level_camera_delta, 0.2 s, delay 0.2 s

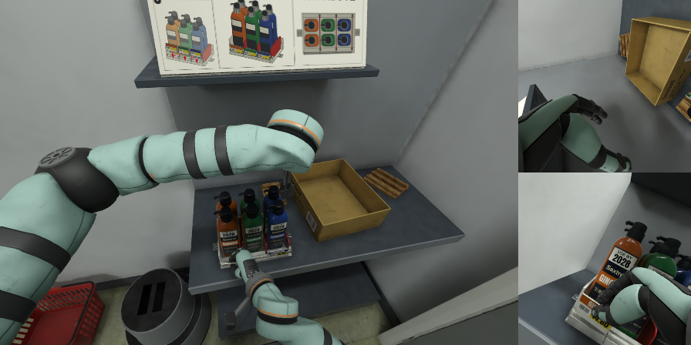R -64 552 244, -45 82 34, -15 -45 88, 0, tips 13 33 104, 17 43 105, 3 42 106. L 70 268 395, -36 61 71, -88 2 -47, 63, tips 13 -2 105, 17 -78 105, 3 -77 105. Base. Head -11 38. Camera 1438, 1 67 75, 100 -1 0

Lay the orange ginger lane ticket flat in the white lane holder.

R500501503505498499500t501509496i500494498m500496498 L500500500500500500501t500500500i500500500m500499500 B500500500
